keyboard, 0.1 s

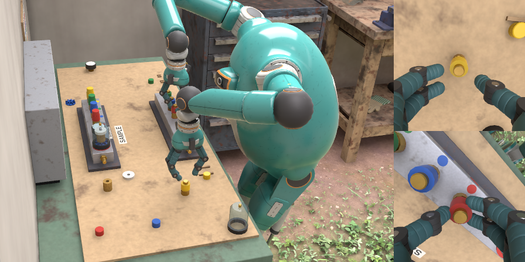R -36 871 1593, -1 100 0, 89 1 -45, 16, tips 0 -17 144, 12 15 146, -12 15 146. L 10 887 1231, 0 100 0, 95 0 33, 34, tips 0 26 146, 12 -26 147, -12 -25 146. Base. Camera 973, 2 52 85, 100 -5 0

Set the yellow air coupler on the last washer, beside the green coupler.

R> w1 e12 x15
